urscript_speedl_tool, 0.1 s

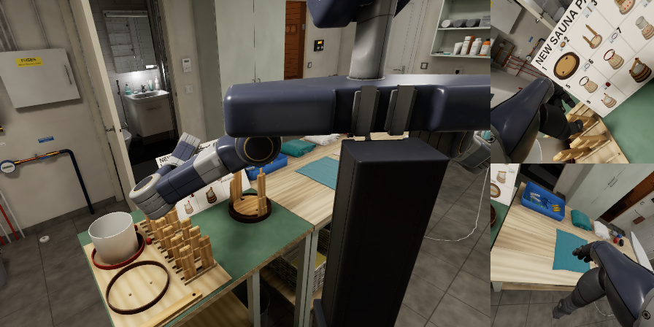R 438 413 1005, 0 100 0, -28 0 96, 96, tips 15 -12 123, 21 106 124, 4 106 125, -13 107 122, -28 104 102. L -287 562 960, -13 99 -8, 55 0 -84, 14, tips 15 -26 125, 15 -68 125, 6 -43 74, -10 -40 66, -22 -39 60. Base. Camera 1645, -2 45 89, 100 4 0

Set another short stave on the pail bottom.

speedl(in_tool([0.000, 0.000, 0.000, 0.00, 0.00, 0.00]), a=5) # right
rq_move(0) # right
set_thumb([0.000, 0.000, 0.000]) # right
set_index([0.000, 0.000, 0.000]) # right
set_middle([0.000, 0.000, 0.000]) # right
set_ring([0.000, 0.000, 0.000]) # right
set_little([0.000, 0.000, 0.000]) # right
speedl(in_tool([0.000, 0.000, 0.000, 0.00, 0.00, 0.00]), a=5) # left
rq_move(219) # left
set_thumb([0.000, 0.000, 0.000]) # left
set_index([0.000, 0.000, 0.000]) # left
set_middle([0.000, 0.000, 0.000]) # left
set_ring([0.000, 0.000, 0.000]) # left
set_little([0.000, 0.000, 0.000]) # left
set_base([-0.008, -0.025, 0.33])
